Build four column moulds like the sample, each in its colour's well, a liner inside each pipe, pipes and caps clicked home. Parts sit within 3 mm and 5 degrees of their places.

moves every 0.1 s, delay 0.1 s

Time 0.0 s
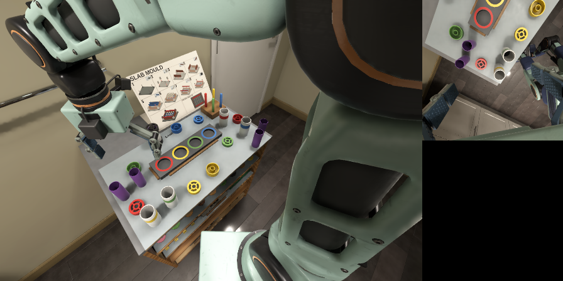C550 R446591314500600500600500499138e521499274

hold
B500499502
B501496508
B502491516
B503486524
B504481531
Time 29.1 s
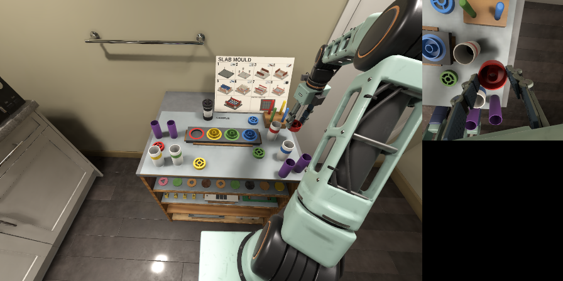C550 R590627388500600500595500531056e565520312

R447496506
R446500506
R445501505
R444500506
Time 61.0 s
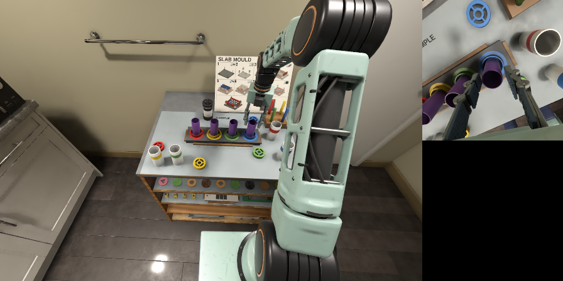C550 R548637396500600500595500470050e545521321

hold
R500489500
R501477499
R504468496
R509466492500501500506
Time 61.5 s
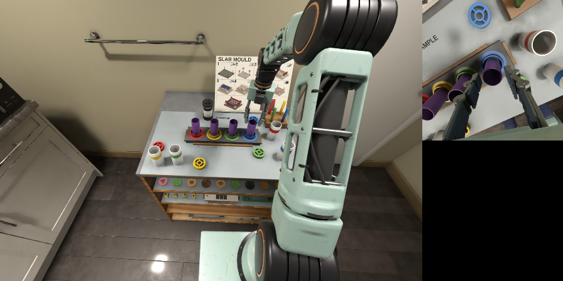C550 R548632395500600500595500470050e544519319

R519468484
R528474475500501500511
R535483469
R536492467499501500505
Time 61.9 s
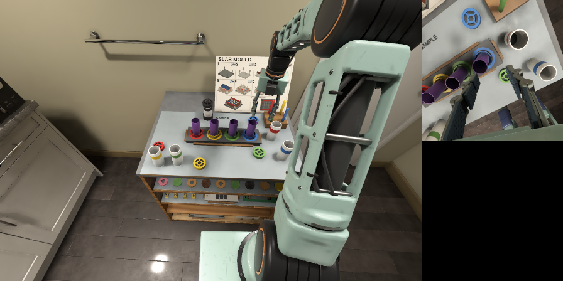C550 R556619389500600501595500469061e546512309

R537499468499502500500
R537504468
R534509470499501500500
R528513476499501500500
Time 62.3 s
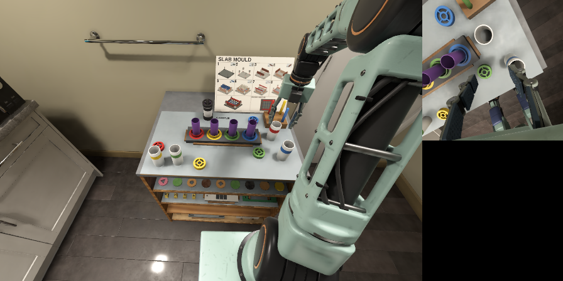C550 R570617377500600501594500467066e550507300

R521519482
R515522487500501500500
R508521493
R503517497
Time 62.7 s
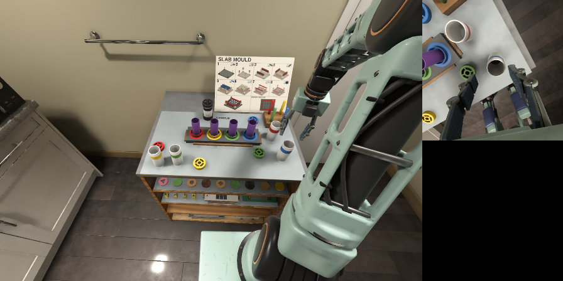C550 R582625367499600500594501466066e553507298

R500509499
hold
R500500500
hold
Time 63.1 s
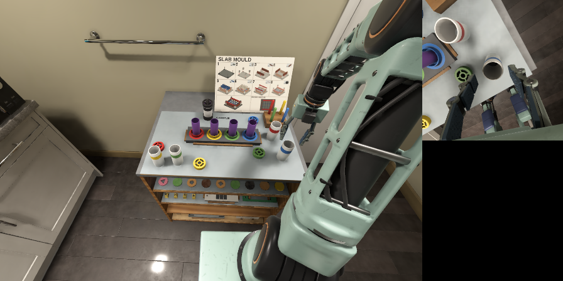C550 R582630366499600500594501465066e555508300

R500502501
R500511500
R500521500
R500526500
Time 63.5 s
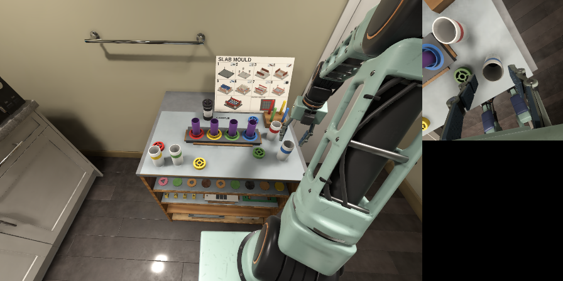C550 R582632366499600500594501465066e555509301

R500524500500500499470
R500515500
hold
hold
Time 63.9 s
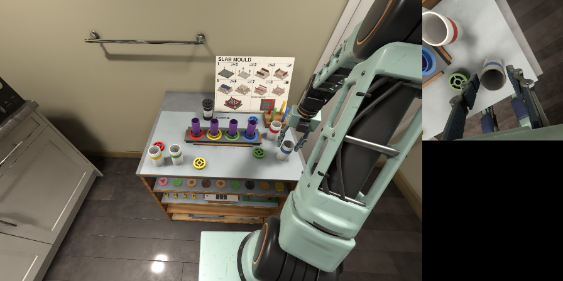C550 R582641366500600500594500465053e557512306

R500500500
hold
hold
hold
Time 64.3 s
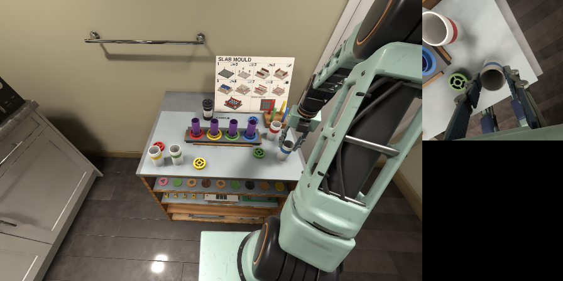C550 R582641366500600500594500465047e557512306

hold
R499488501
R496475503
R489466509
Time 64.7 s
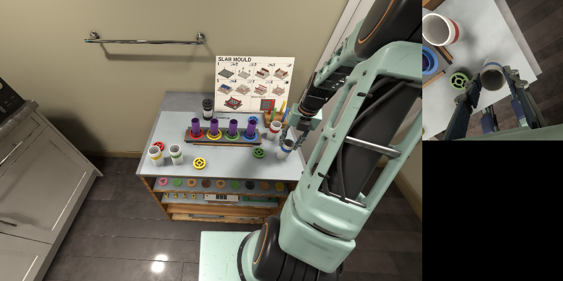C550 R582640366500600500594500465047e556512305

R482463516500499500500
R475463523
R469465527500499501500
R465469529500498501500
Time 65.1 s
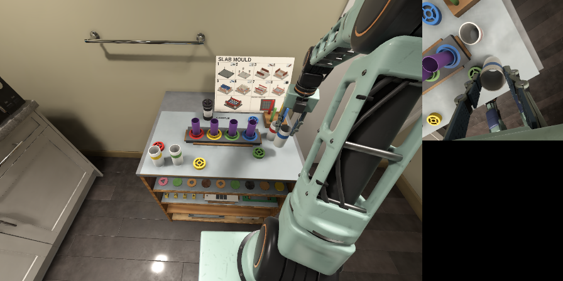C550 R573622374500600500594500466047e551508301

R464471531
R466477530500499500500
R468481529500499500500
R471487525
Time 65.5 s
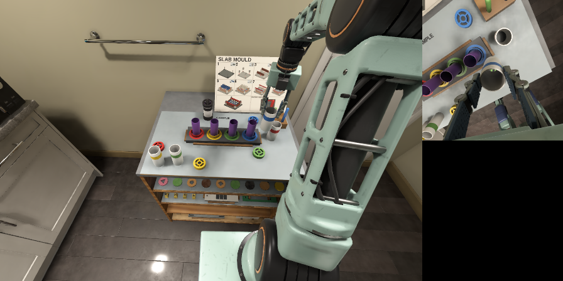C550 R558610387500600500595500468047e546509305

R475493522500499500500
R482502516
R490509509
R495507504
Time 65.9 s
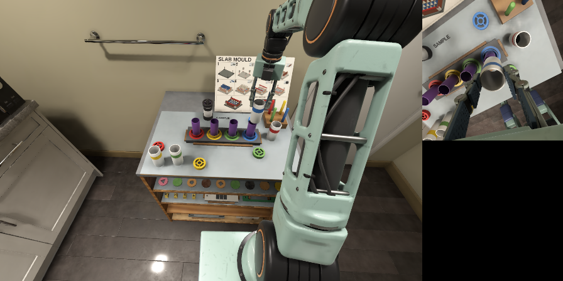C550 R548609395500600499595499469047e543513311

R499502501
hold
hold
hold
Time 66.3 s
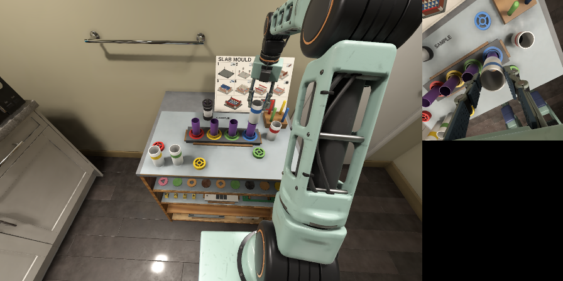C550 R548610395500600500595500469047e542513312

R500505500
R500510500
R500514500500500501500
R500518501
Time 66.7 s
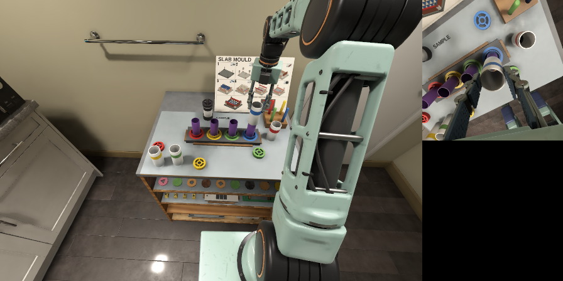C550 R548612395500600500595500469047e543514313

R501529500
R501538500
R500537500
R500532500
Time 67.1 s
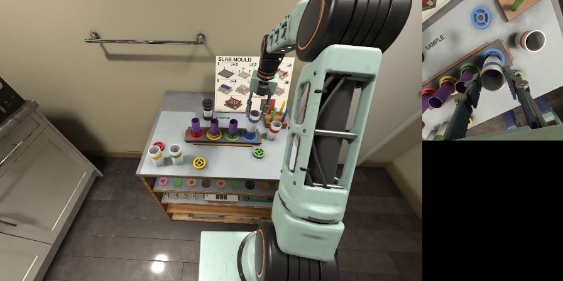C550 R548627395499600500595501469047e544517316

R500526500
R500522500
R500518500
R500516499
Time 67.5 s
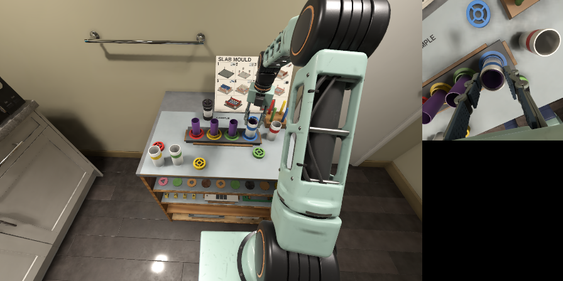C550 R548637396499600500595501469047e544521321

R500518499
R500521499
R499521498
R500517499499499500500
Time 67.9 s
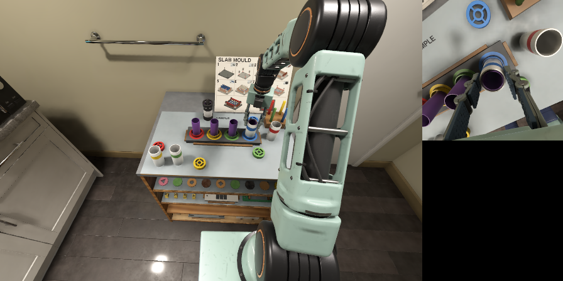C550 R548638397499600501595501469047e544522323

R500505499e504501500
R500494500
R500491500
hold
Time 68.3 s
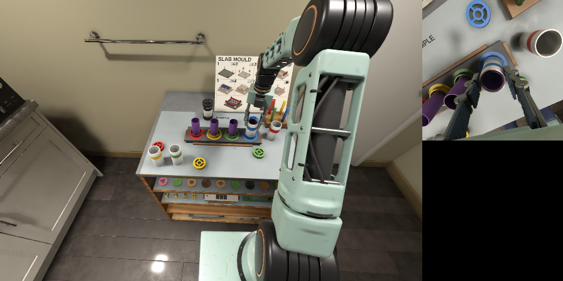C550 R548637395499600500595501470047e545521320

hold
hold
R500499500
hold
R500502500
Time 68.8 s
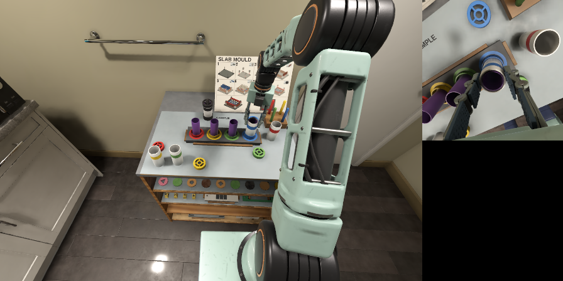C550 R548636396499600500595501470047e545521320

R500507500500500500513
R500508500
hold
hold
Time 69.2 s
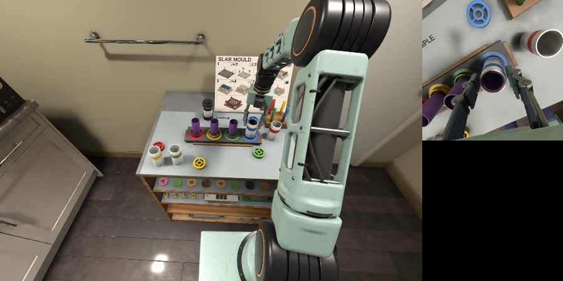C550 R548639396499600500595501470060e545521321

hold
hold
R500489500
R500478500
R502468500
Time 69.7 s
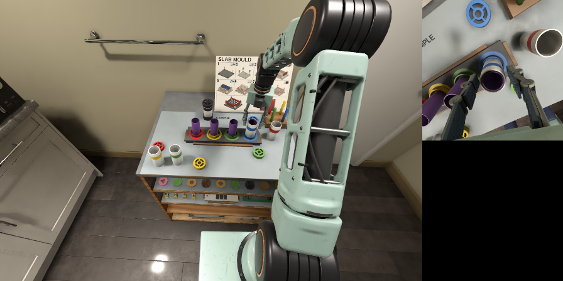C550 R548637395499600500595501470060e545521320

R506466500500499500503
R517465500500498500500
R528468500499498500504
R539479500499497500500
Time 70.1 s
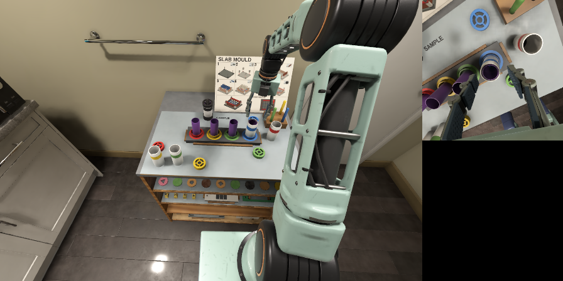C550 R551623396500600501596501471063e545516315

R544494500500497500500
R542507500500498500500
R535514500500498500500
R525520501500498500500
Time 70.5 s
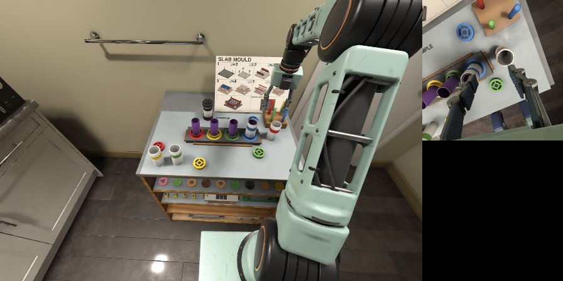C550 R568618396499600500597501475065e552517315

R514523500
R507522500500499499500
R502517500
R500509499
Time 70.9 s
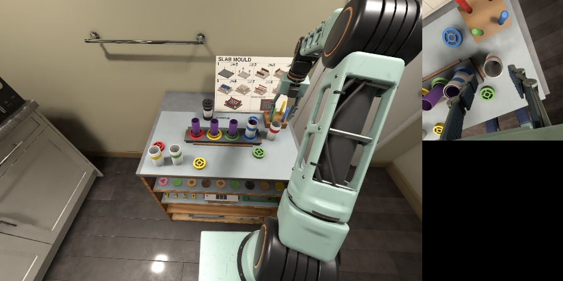C550 R576627396499600500597501477065e556522318

R500503500
hold
hold
R500511500
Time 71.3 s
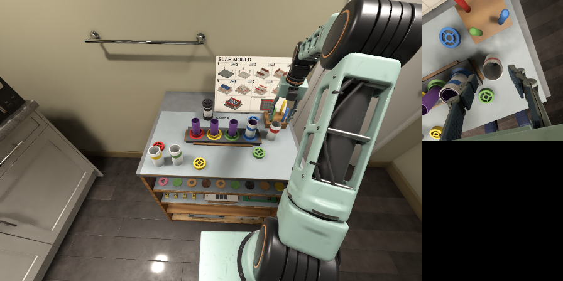C550 R576630396500600500597500477065e556522319

R500522500
R500527500
R500523500500500500471
R500515499
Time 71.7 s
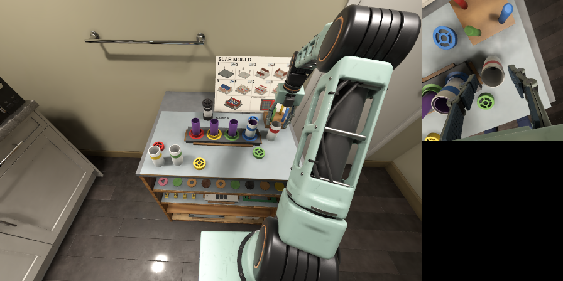C550 R576639396500600500597500477065e557525321

R500506500
hold
hold
R500488500
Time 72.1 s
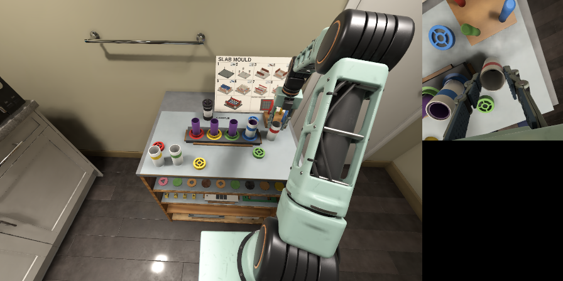C550 R576641396500600500597500477047e558526323

R499476500
R499465500
R497460500500499500500
R492454500
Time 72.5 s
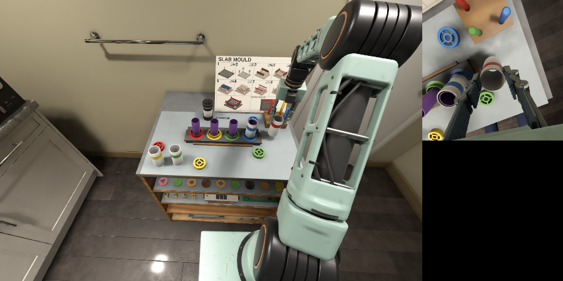C550 R576630396500600501597500477046e556523320

R485453500500499500500
R476456501500499500500
R467462501499498500500
R458472502
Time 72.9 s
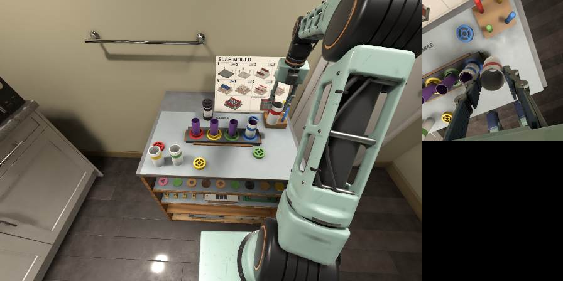C550 R568611396500600501598500479046e552516314

R452481502
R449490501500498500500
R449495501
R448498502500498501500
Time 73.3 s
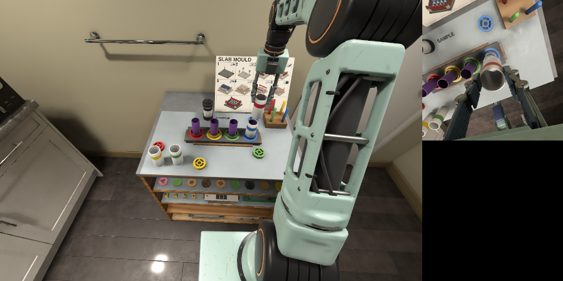C550 R547603396500600500598500482046e544513311

R448500502
R448501502500499501500
R448500502500498500500
R448500502500498500500
